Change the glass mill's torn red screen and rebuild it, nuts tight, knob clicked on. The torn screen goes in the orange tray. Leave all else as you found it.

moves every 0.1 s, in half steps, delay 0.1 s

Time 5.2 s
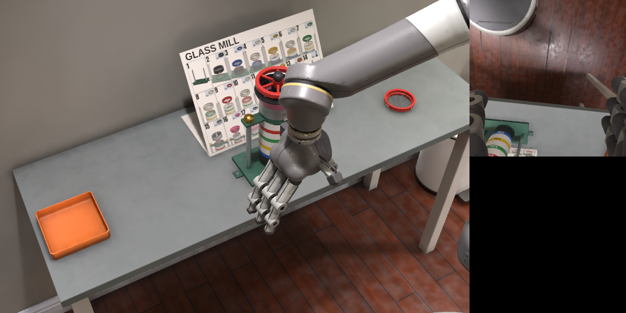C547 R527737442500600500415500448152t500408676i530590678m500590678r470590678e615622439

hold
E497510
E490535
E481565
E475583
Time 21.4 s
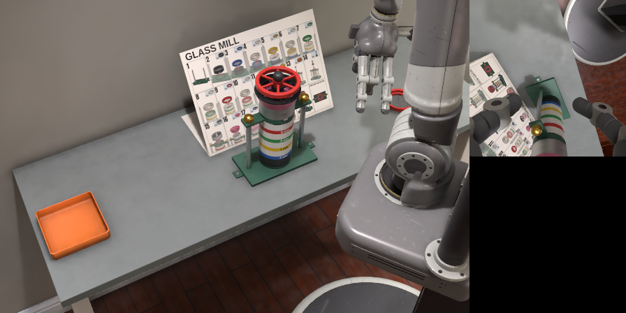C547 R574743542486599500505501400065t500454671i530625657m500543673r470625657e581614464

R520500490 B511500500
R517500489 B511500500
R517500489 B510500501
R516500491 B509500501
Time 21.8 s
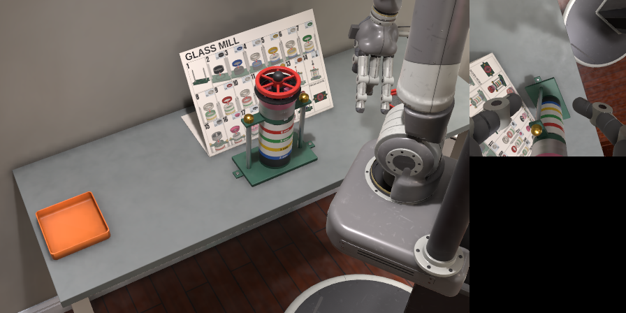C547 R574743542486599500505500400065t500454671i530625657m500543673r470625657e582614464

R517500493 B509500500
R515498494 B509500500
R512500493 B508500500
R512500493 B507500500
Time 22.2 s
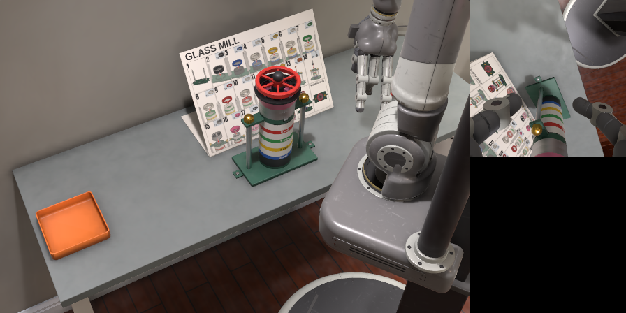C547 R574743542486599500505500400065t500454671i530625657m500543673r470625657e583614464

R510500494 B506500500
R508500494 B505500500
R507500495 B504500500
R507500497 B504500500
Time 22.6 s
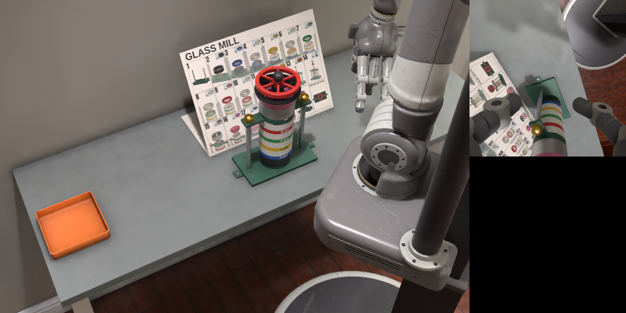C547 R574743542486599500505500400065t500454671i530625657m500543673r470625657e583614464

R506500498 B503500500
R504500498 B503500500
hold
hold
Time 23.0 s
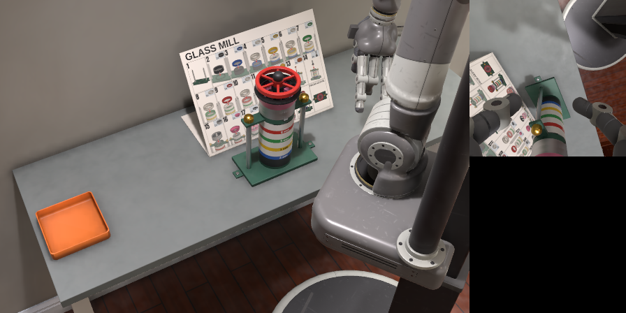C547 R573743542486599500505500400065t500454671i530625657m500543673r470625657e583614464

hold
hold
E492501
E469504
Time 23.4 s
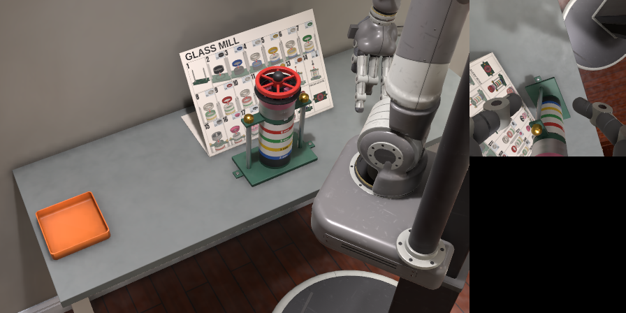C547 R573743542486599500505500400065t500454671i530625657m500543673r470625657e583614464

E437509
E405514
E382517
E375518
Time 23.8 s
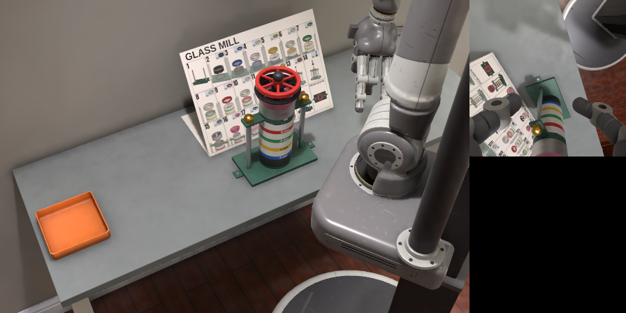C547 R573743542486599500505500400065t500454671i530625657m500543673r470625657e583614464

E384517
E407514
E442509
hold
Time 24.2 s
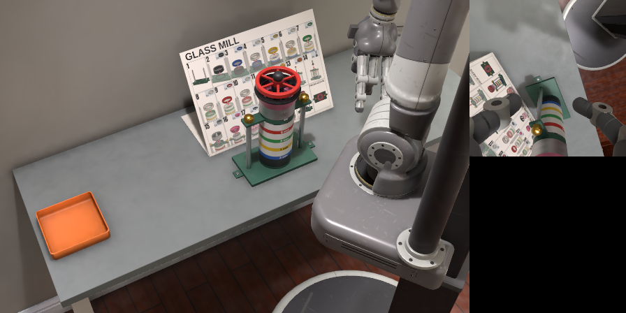C547 R573743542486599500505500400065t500454671i530625657m500543673r470625657e583614464

hold
hold
hold
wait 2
R487502506499494504500
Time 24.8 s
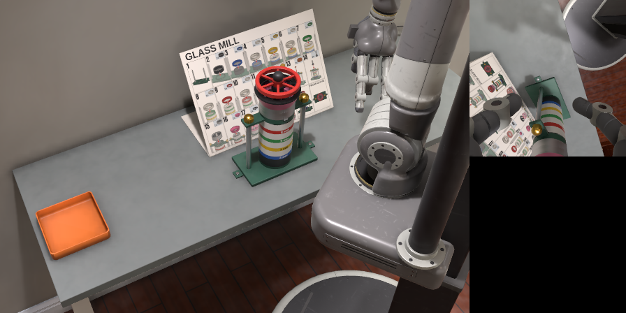C547 R573743542486599500505500400065t500454671i530625657m500543673r470625657e583614464

R473502511500486506500
R455504520499480510500
R447506524497476514500e398508555
R439508529497470516500
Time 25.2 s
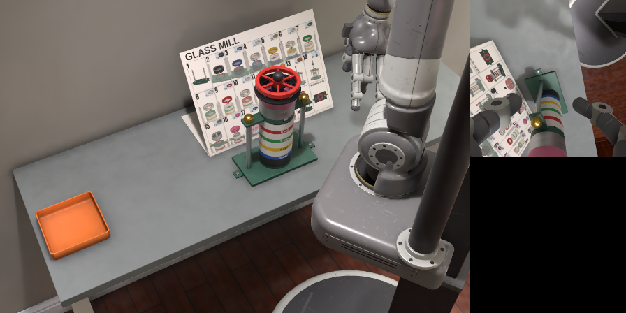C547 R568744544482598497515500401065t500454671i530625657m500543673r470625657e571614470

R427510533495464520500
R410510538493458525500
R410512538491460524500
R423516530491466518500
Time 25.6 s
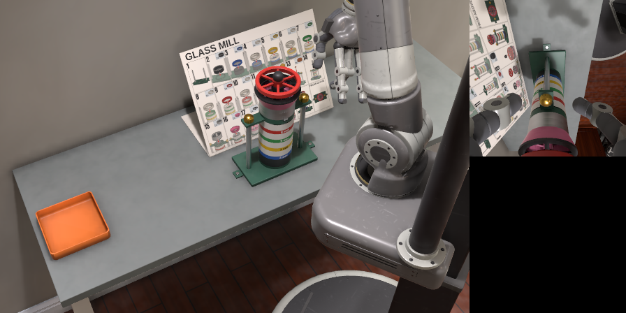C547 R551746551470595486541500409065t500454671i530625657m500543673r470625657e552620485

R443516516493478513500
R462516506497492509500
R477518498
R485518495499504502500
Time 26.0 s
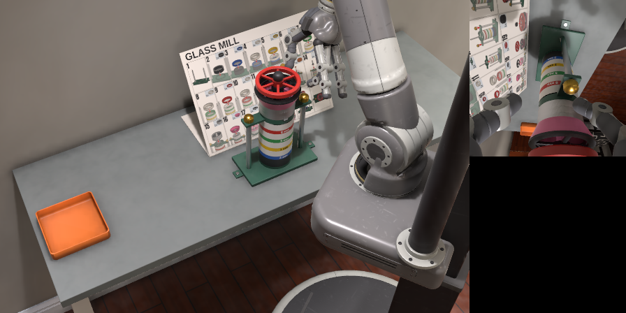C547 R537750555465590475556500417065t500454671i530625657m500543673r470625657e543626496

R489516494
R494512498
R500508500
R502506501
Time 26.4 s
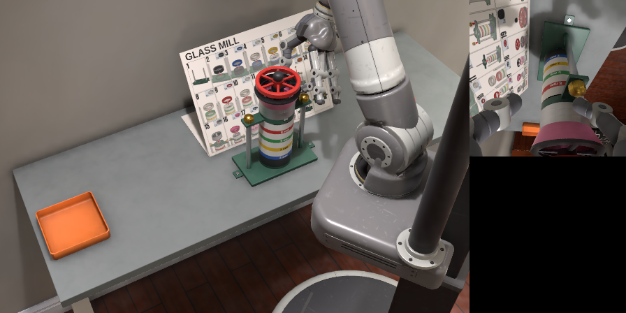C547 R535753555464590476555500417065t500454671i530625657m500543673r470625657e542628498

hold
R500502500
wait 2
R500504500m500501500
R500506500
Rm500501501
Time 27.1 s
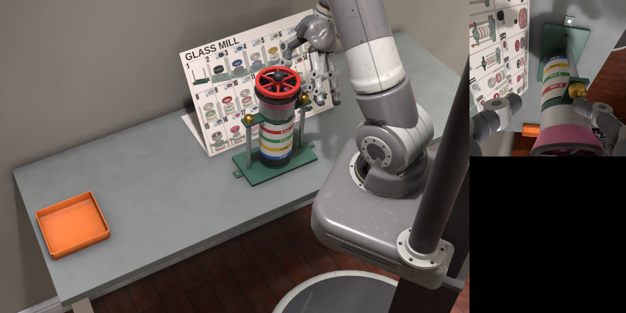C547 R535754555464590476555499416065t500454671i530625657m500543673r470625657e541628498

hold
hold
R494500492
R487498483m500502502
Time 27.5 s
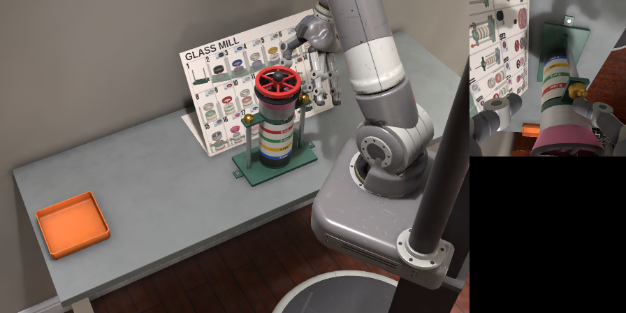C547 R535754555464590475555499416065t500454671i530625657m500543673r470625657e541628499

R483504475
R487510478m500501500
R491518484m500499499
R496520492
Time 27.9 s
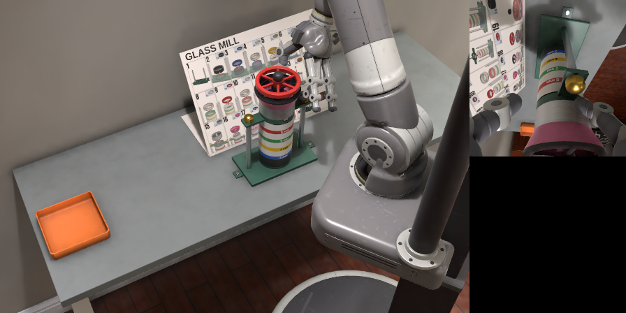C547 R532755550464590476555500417067t500454671i530625657m500545674r470625657e541627495

R503514503
R509504510
R518500509
R526500505
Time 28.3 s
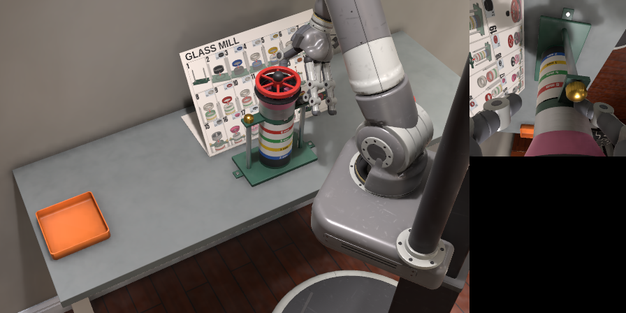C547 R532758550464590476555500416068t500454671i530625657m500545674r470625657e540628497

R528500510m500497500
R526500518m500495500
R517500525m500494499
R509500529m500493499
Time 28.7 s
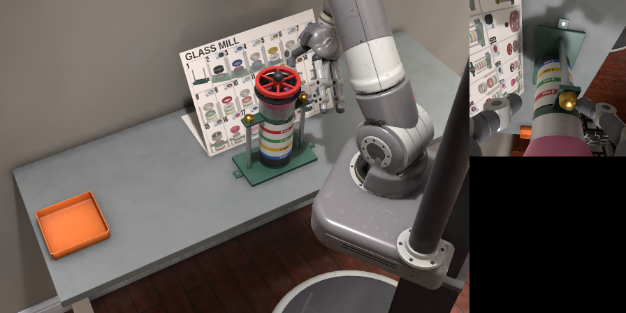C547 R538758552464590476555499416071t500454671i530625657m500548674r470625657e541629499

R508500524m500491499
R515502512m500491499
R530502477m500491499
R544502441m500498500
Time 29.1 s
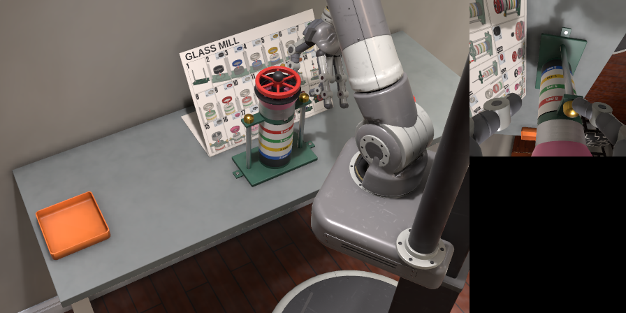C547 R541758556464590476555499417063t500454671i530625657m500541673r470625657e541631503

R548500426m500503500
R540500429m500504501
R516500455
R492500480
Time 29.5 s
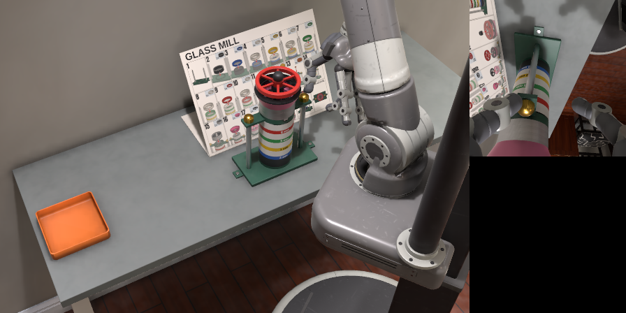C547 R550758541463590476555500416064t500455671i530625657m500542673r470625657e548625496

R480500497
R473502499
R469502493
R471502485
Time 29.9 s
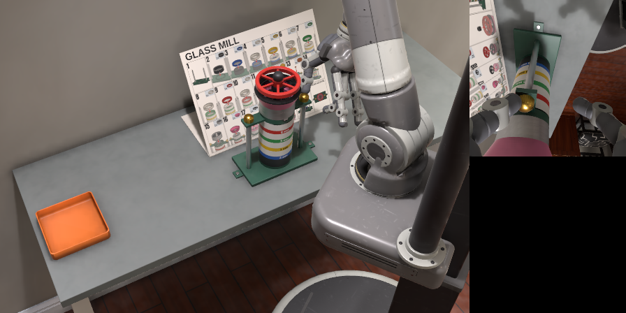C547 R547758540463590477554500416067t500453671i530625657m500543674r470625657e548624493

R478504477
R483504475
R485502482t500506500
R484502496t500507500
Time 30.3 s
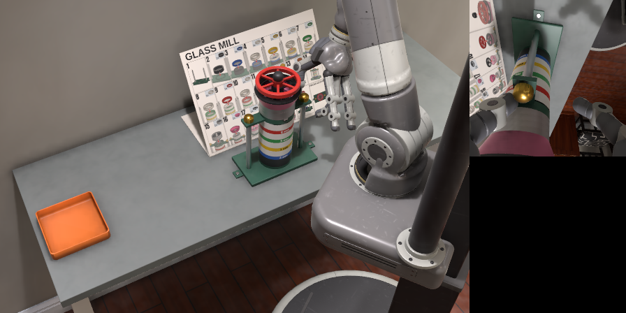C547 R542758537463590476555500416070t500450671i530625657m500543674r470625657e548622490

R480500527t500507500
R473498552t500505500
R459498560t500501500
R453500553t500499500
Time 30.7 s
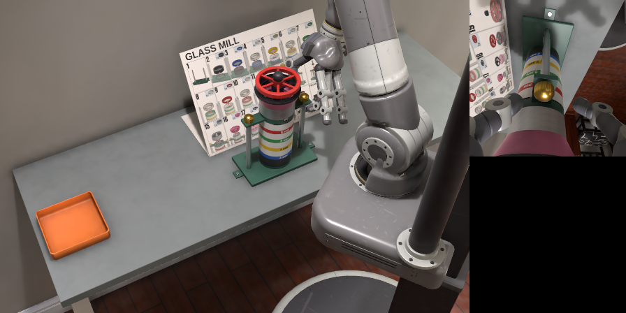C547 R537758544464590476555499417063t500456672i530625657m500543674r470625657e544625493

R473500535t500498500
R500500519
R518498509
R528498506m500499499
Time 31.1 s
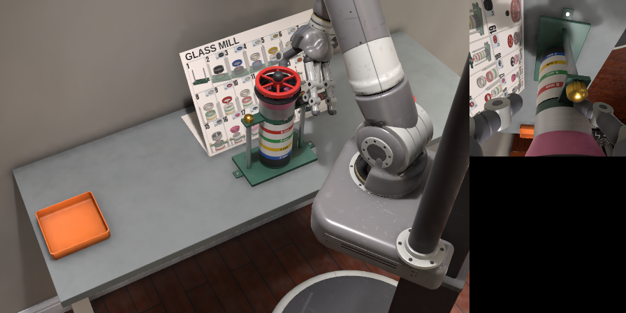C547 R532758550464590475555499416066t500455672i530625657m500545674r470625657e540628497

R530500511
R527500518m500495499
R517500523m500493499
R510502527m500492499
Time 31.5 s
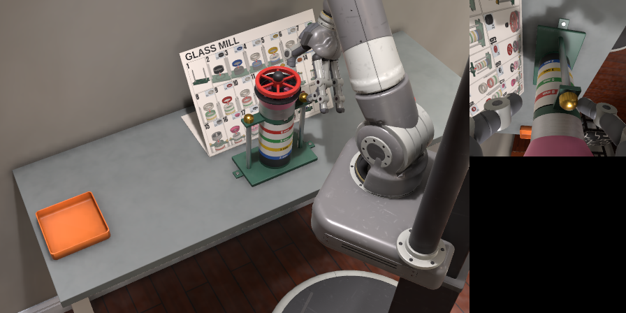C547 R538758553464590476555499416071t500455672i530625657m500549674r470625657e541629499

R510502525m500491499
R514500514m500490499
R530500477m500491499
R543502439m500498500
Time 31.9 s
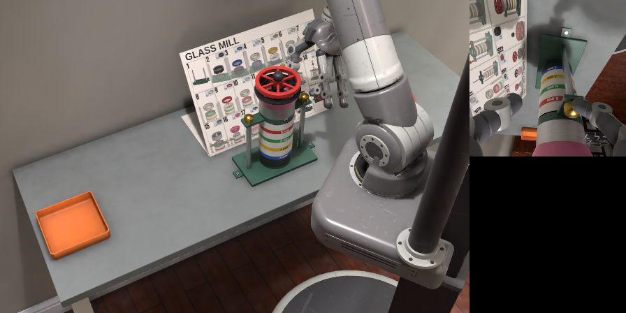C547 R541758556464590475555499417063t500455672i530625657m500541673r470625657e541631503

R548502424m500503501
R540500429m500504501
R516500455
R493500478m500502500
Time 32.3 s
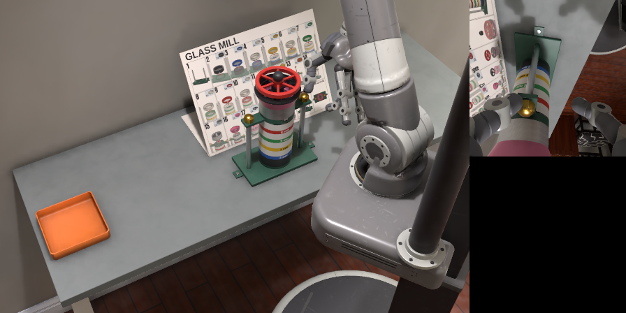C547 R550758541463590476555500416064t500455671i530625657m500542674r470625657e548625496

R480500495
R473502499
R469502493
R470502483t500501500
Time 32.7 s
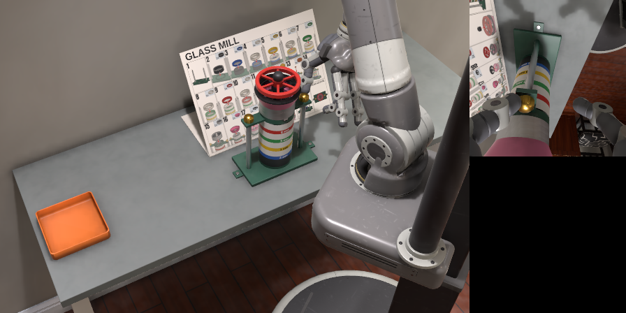C547 R547758541463590477554500416067t500453671i530625657m500543674r470625657e548624493

R478504477
R485504476t500505500
R485502482
R484502496t500508499
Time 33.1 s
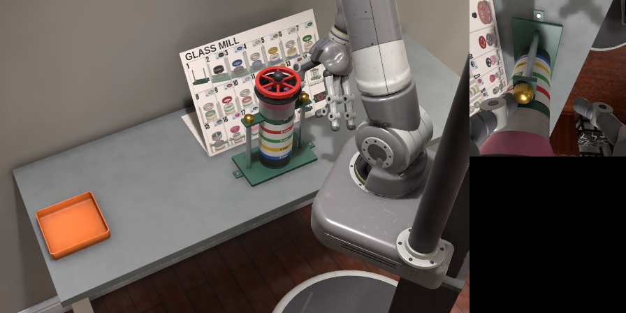C547 R542758537463590476555500416071t500450672i530625657m500543674r470625657e548623490

R480500525t500507499
R477498547t500505499
R483500536t500501500
Rt500498500
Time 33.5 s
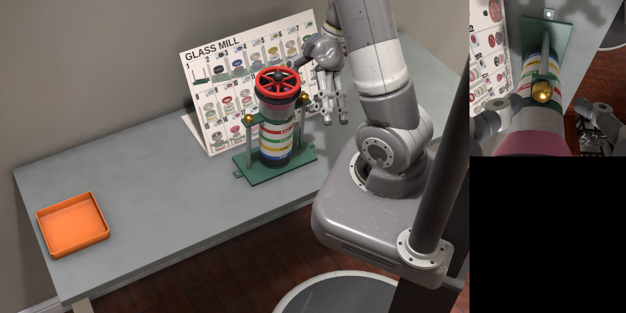C547 R538758543464590476555499417063t500457671i530625657m500543674r470625657e544624493

hold
hold
R476498525
R458496547
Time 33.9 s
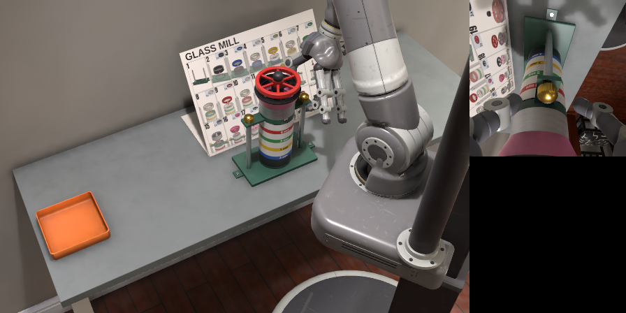C547 R537758544464590476555500416065t500455671i530625657m500543674r470625657e544625494

R471500539
R500500519
R519498507
R528500506
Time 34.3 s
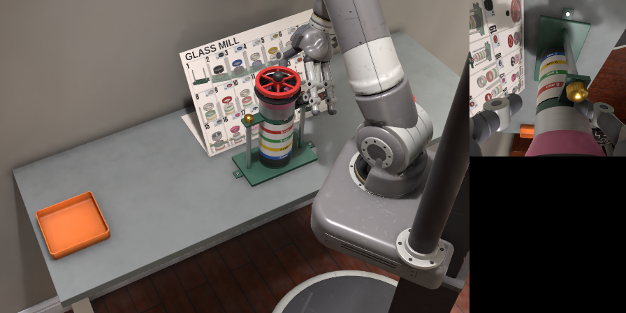C547 R532758550464590475555499416067t500455671i530625657m500545674r470625657e540628497

R530500511m500497499
R526500518m500495499
R517502523m500493499
R510502527m500492499
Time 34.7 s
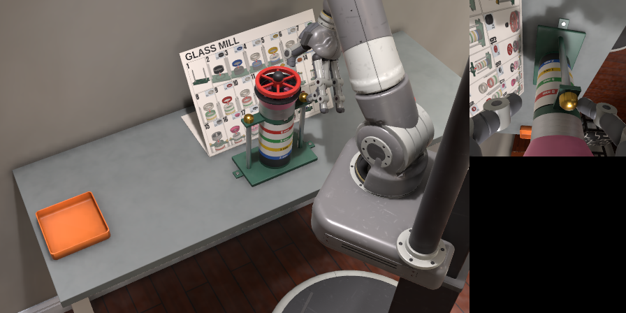C547 R538758553464590476555499416071t500455671i530625657m500549674r470625657e541629499

R510500525m500490499
R514500514m500489499
R530502477m500491499
R543502439m500499500
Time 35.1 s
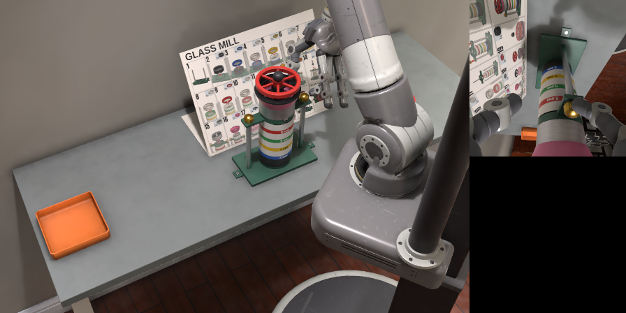C547 R541758556464590475555499417062t500455671i530625657m500540673r470625657e541631503

R548500424m500504500
R540500429m500505501
R516500455
R492500480
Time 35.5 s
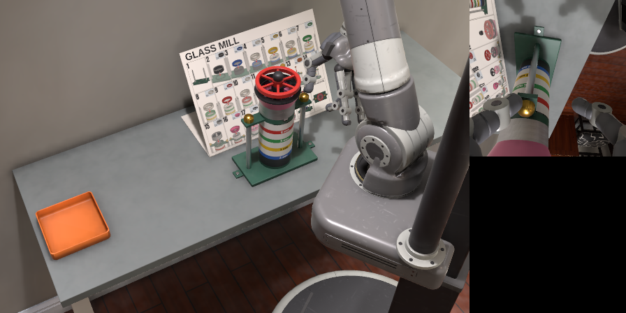C547 R550758541463590476555500416064t500455671i530625657m500543673r470625657e548625496

R480500495
R473500497
R469502491t500500501
R471504485
